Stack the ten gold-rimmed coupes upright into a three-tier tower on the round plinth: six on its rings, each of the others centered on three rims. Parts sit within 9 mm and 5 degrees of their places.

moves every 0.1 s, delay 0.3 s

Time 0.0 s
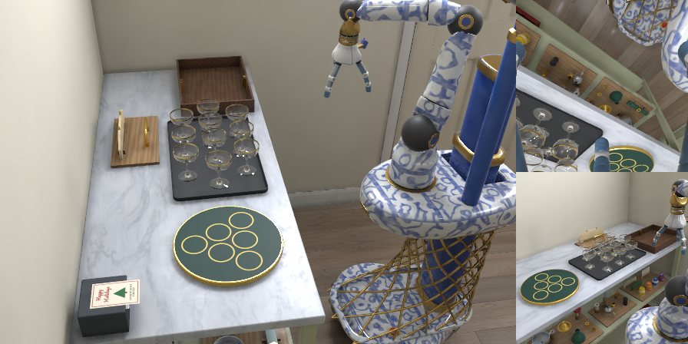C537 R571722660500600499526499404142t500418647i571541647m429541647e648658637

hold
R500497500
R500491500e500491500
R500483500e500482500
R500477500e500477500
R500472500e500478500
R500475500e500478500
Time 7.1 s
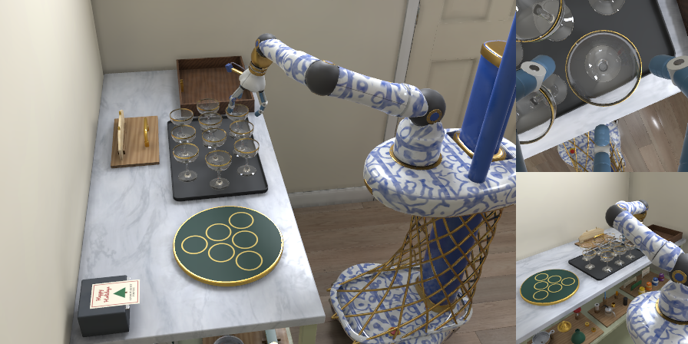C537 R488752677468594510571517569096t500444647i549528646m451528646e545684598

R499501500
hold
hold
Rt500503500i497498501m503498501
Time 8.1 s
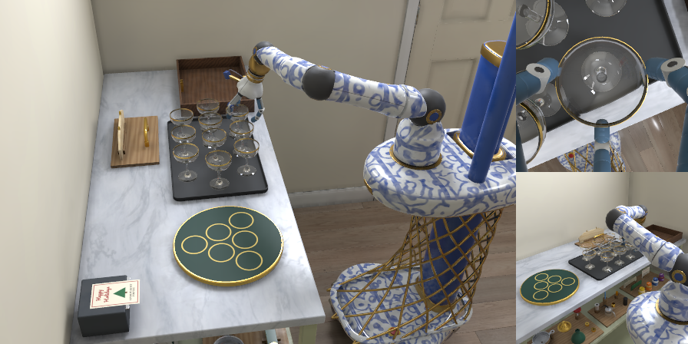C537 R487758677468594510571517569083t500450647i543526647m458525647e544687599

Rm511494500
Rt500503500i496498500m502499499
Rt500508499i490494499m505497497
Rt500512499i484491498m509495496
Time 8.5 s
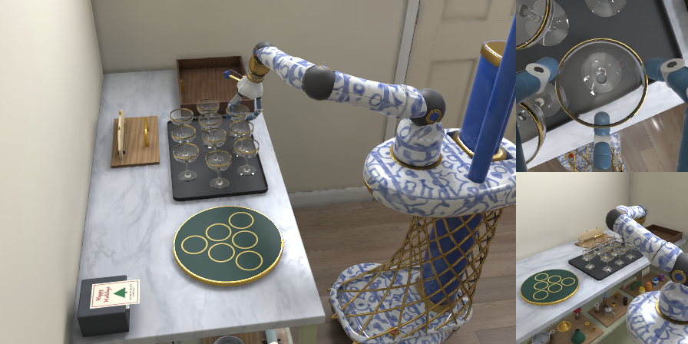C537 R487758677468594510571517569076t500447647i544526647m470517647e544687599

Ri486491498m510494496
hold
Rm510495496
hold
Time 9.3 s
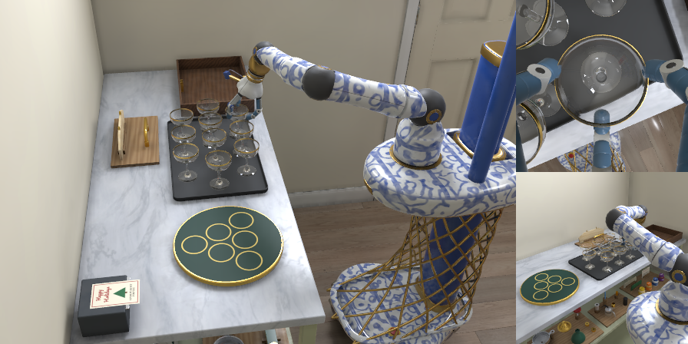C537 R487758677468594510571517569072t500449647i542526647m472516646e544687599

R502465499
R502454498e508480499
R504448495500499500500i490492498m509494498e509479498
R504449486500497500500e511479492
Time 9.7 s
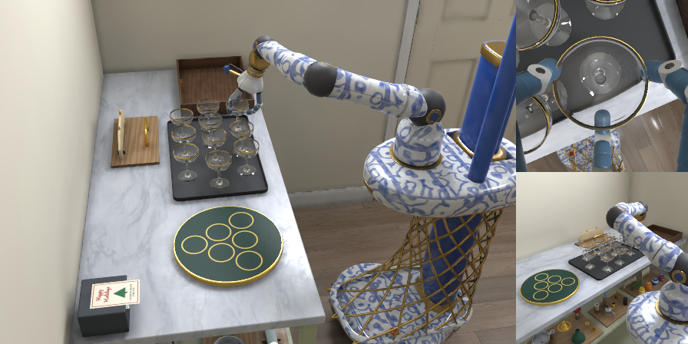C537 R487751677468594510571517569071t500450647i541525647m473517645e545685599

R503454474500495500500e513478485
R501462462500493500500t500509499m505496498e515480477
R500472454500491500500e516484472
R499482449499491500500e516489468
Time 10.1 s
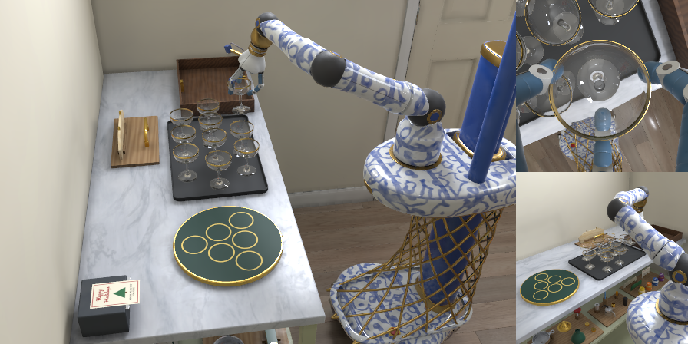C537 R488730673467594509568517571066t500451647i539524646m475515645e549676598

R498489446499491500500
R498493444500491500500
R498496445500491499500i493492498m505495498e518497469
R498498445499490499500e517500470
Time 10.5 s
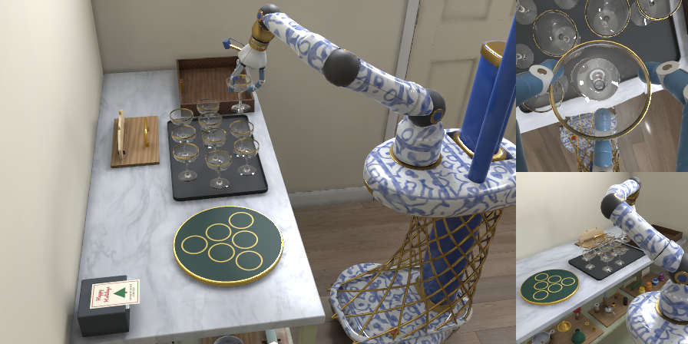C537 R488720654466594505559518579066t500451647i539524646m475515645e555669586

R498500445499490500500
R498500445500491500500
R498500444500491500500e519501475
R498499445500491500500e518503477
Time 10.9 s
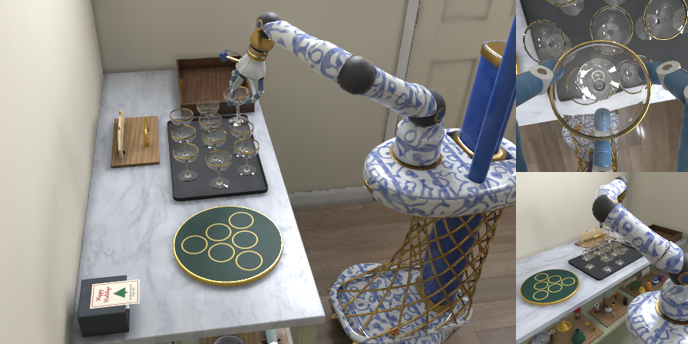C537 R487718631465594501548517586066t500451647i539524646m475515645e563667572

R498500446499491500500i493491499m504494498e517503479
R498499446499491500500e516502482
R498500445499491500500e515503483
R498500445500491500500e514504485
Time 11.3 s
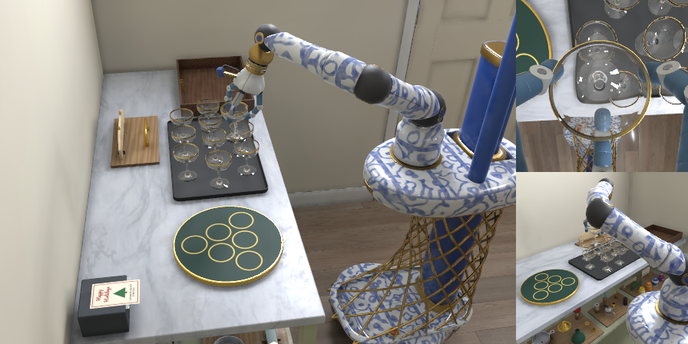C537 R486719607465594497537517592066t500451647i539524646m475515645e571667561

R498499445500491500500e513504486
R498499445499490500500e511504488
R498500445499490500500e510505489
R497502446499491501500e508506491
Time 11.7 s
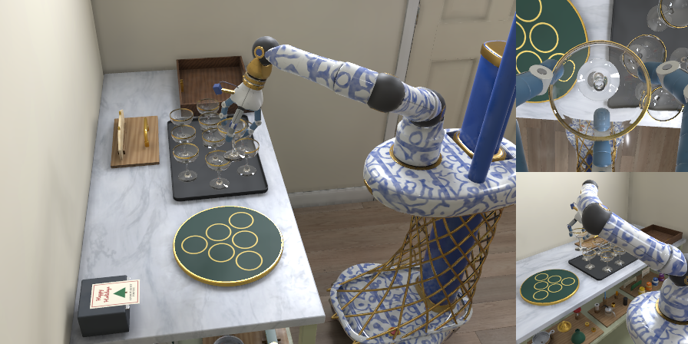C537 R485719584466594492525517595066t500451647i539524646m475514645e577669553

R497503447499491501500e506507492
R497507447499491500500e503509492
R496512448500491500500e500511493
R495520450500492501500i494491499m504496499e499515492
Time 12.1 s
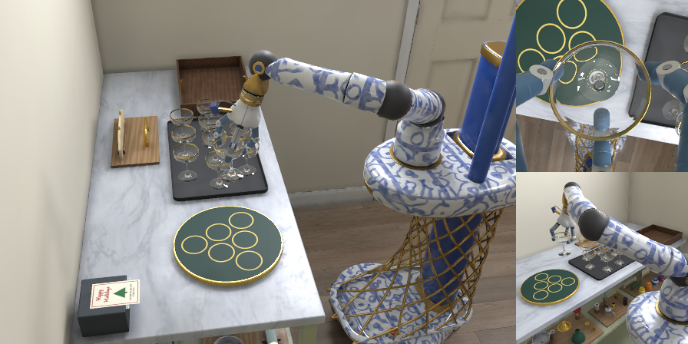C537 R483719561467594487511517598066t500451647i539524646m475514645e582671549

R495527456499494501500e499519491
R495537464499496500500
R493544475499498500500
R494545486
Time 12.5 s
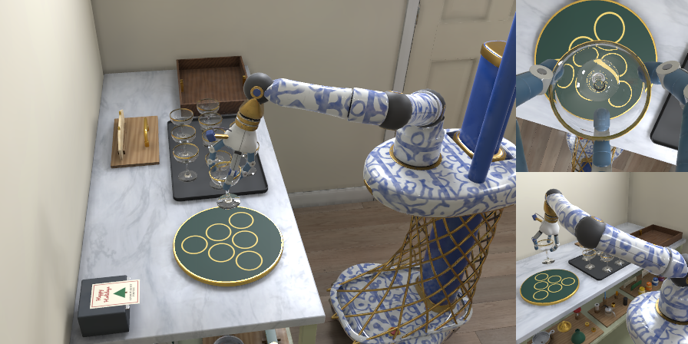C537 R482726539469594484500517599066t500451647i539523646m475514646e582676545

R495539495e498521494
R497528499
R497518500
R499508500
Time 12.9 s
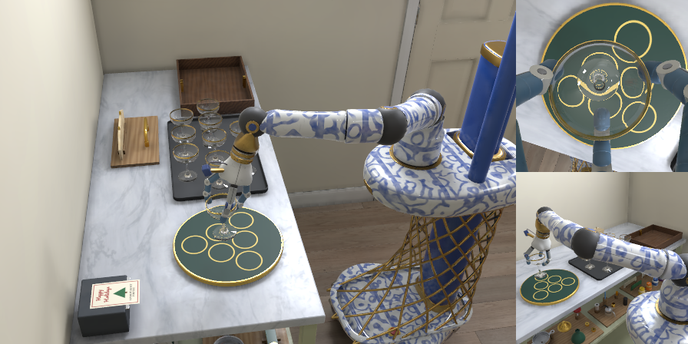C537 R479743529470594483497517598066t500451647i540523646m475514646e580685542

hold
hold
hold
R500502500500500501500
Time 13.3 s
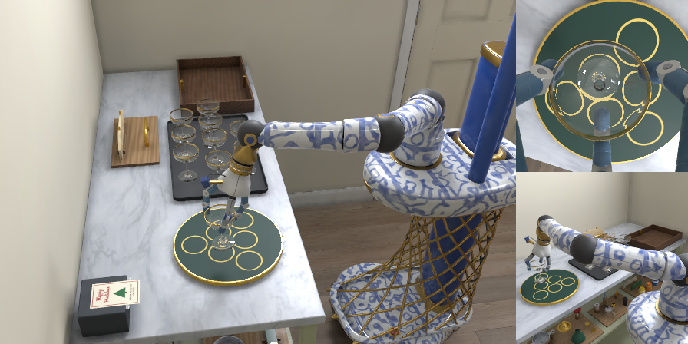C537 R478750529469594482497518598066t500451647i540523646m475514646e579690541

R500505499500500502500
R500510498500499503500
R500514498500499504500
R500514498500500503500
R500512499
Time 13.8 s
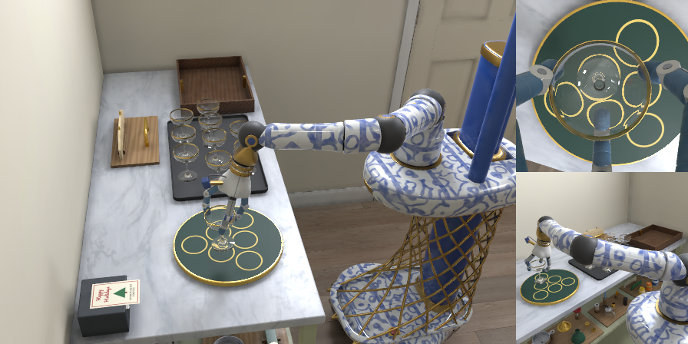C537 R478751529468593482497518598066t500451647i540523646m475514646e579691541

R500508500500500501500t499510498i494490498
R500505500
R500502500
R500501500
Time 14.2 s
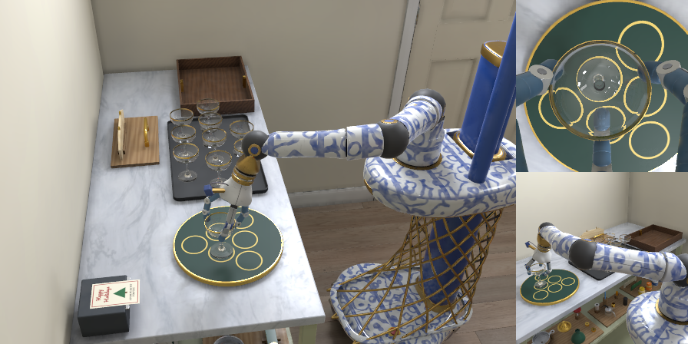C537 R478757528465592482496517598066t500451647i540523646m475514646e581693539

hold
hold
hold
hold
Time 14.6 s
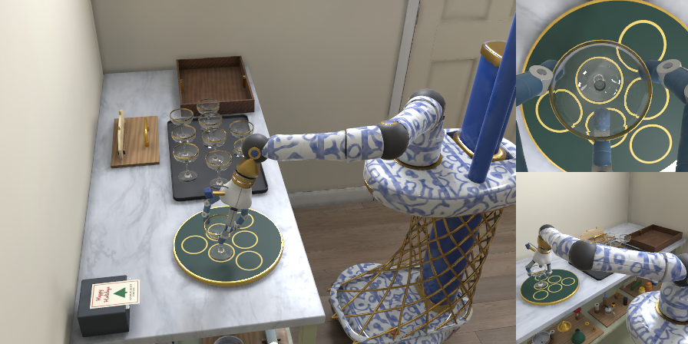C537 R478758528464592482496517598066t500452646i540523646m475514646e581694539

hold
hold
hold
R500501500
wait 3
R500501501t500504500i496496500m502499500
Rt500499500i499500500m500500501
Ri501501500m499501500
Rt500499500i501501500m498501500
R500500500t500498500i502501500m498501499
Rt500498500i503501500m497502500
Rt500492500i507504500m488507500
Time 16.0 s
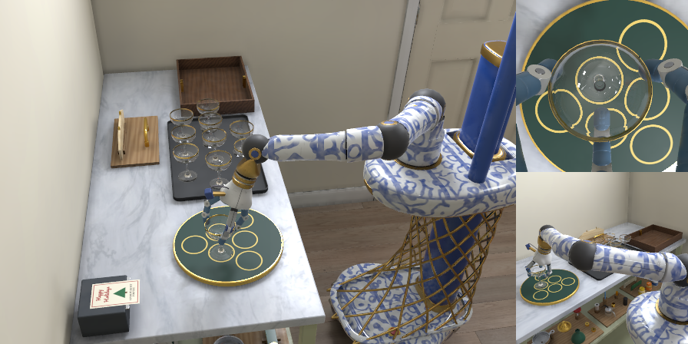C537 R478759528464592482496517598069t500450646i542523646m474515646e581694539

Rt500488500i511507500m479512500
Ri509506500m478513500
Rt500496500i504503500m485509500
Rt500501500i499500500
Rt500503500i499500500
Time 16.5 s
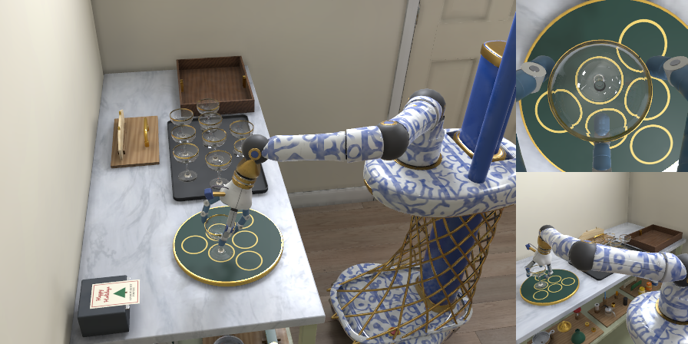C537 R478759528464592482496517598088t500442646i548527646m464521646e581694539

hold
hold
Rt500501501
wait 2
R501494500t500501500i498499500m502499500
R502488499t500505500i493496500m507496500
R505479499t500501500i498499500m502499500e506492499
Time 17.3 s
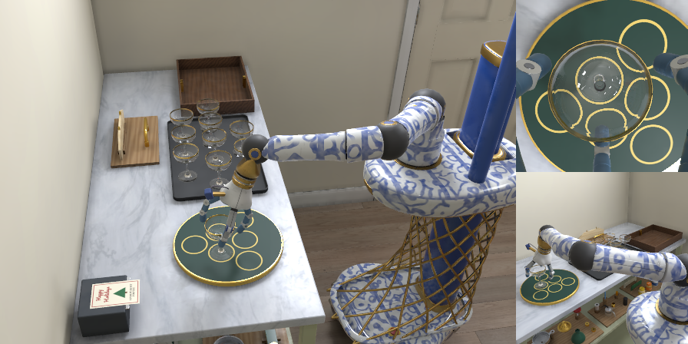C537 R478759528464592482496517598103t500441647i552530646m449529646e581694539

R509472502t500502500i496498500m503498500e510488498
R515467512t500499500i501501500m498501500e515480498
R519465523500501500500t500501500e519475499
R517469536500502500500t500500499e515475502
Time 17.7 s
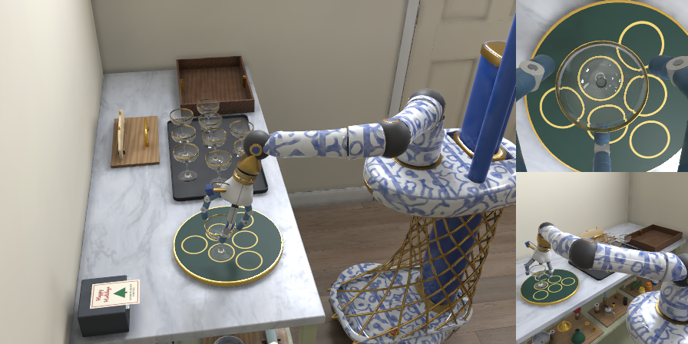C537 R479754528464592482496517598095t500444647i548528646m453527646e583692539

R511474546500504500500t500501500i501500500e508479505
R504482553500507500500e499483508
R498488556500509500500e493487510
R494493558500510500500e487492511
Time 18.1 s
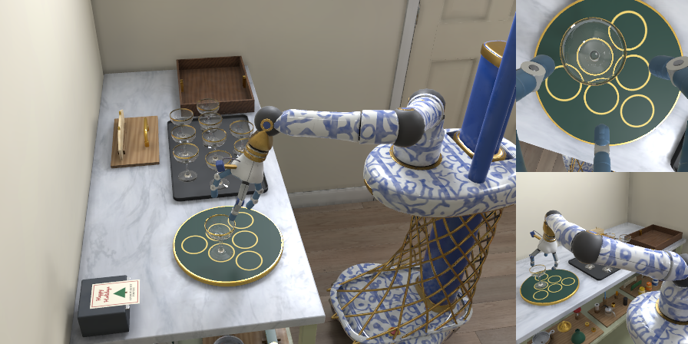C537 R486740536463591482497518598096t500444647i548528646m451528646e589682538

R492497557500511500500t500499500e483496511
R490500556500511501500e481498512
R488501555500511501500e479499514
R488501557500511501500e477501516
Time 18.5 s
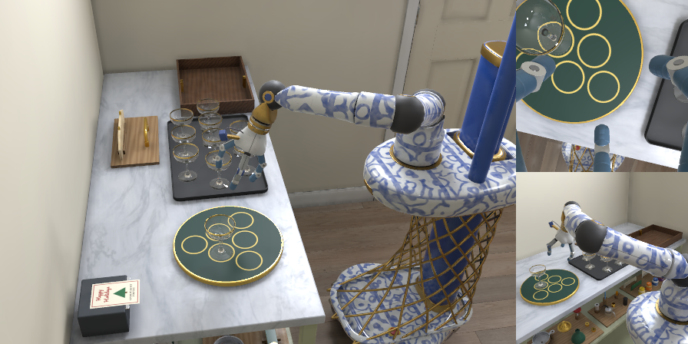C537 R486735559461591486508519598096t500444647i549528646m451528646e587676542

R488501555500511501500e476501517
R488502555500511502500e476502518
R488502555500511502500e476503520
R488502555500511501500e475504523
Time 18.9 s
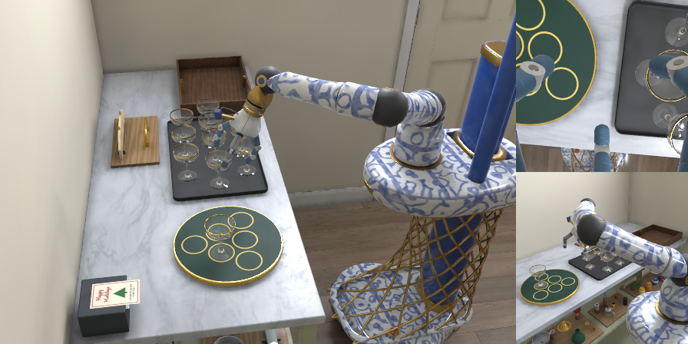C537 R481735583458590491523520595097t500443647i549528646m451528646e578676548

R488502556500512501500e475504524
R489502556500512502500e476504525
R490502555500511502500e477505527
R490503555500511502500e477507529
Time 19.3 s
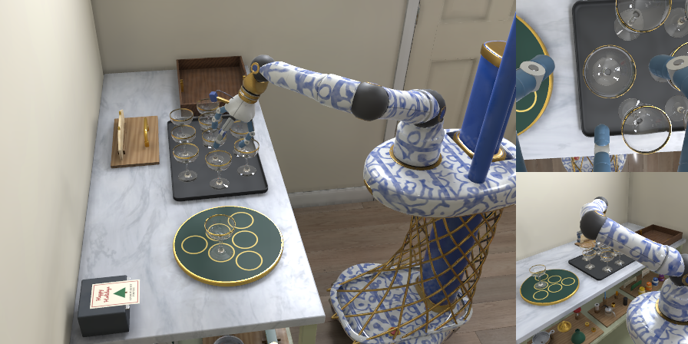C537 R476736607455589498538521590097t500443647i549528646m451528646e568677557

R490504555500511502500e478508530
R490504556500511502500e479508532
R491504556500511502500e480510533
R492505556500511502500e482510535
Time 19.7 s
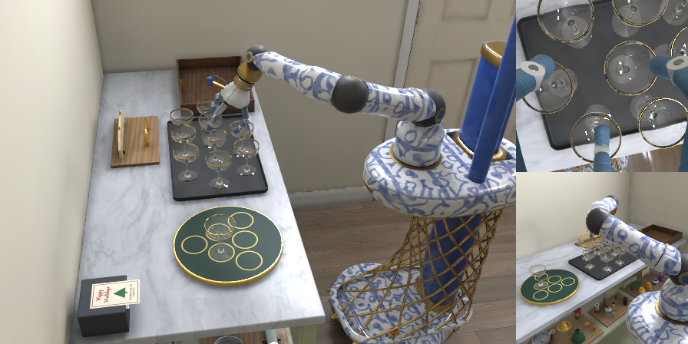C537 R472737630454589505551522583097t500443647i549528646m451528646e558679569

R493506555500510502500e484510536
R493506555500508502500e485512539
R494506555501506502500
R495506550501504502500
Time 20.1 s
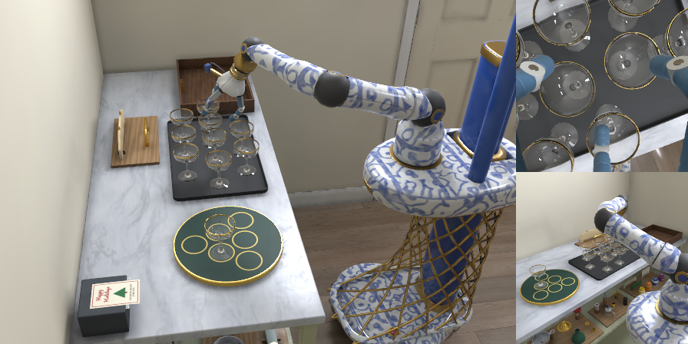C537 R468739654454588512564524573097t500443647i549528646m451528646e549683584

R496505542
R497504530
R498502519
R499500508
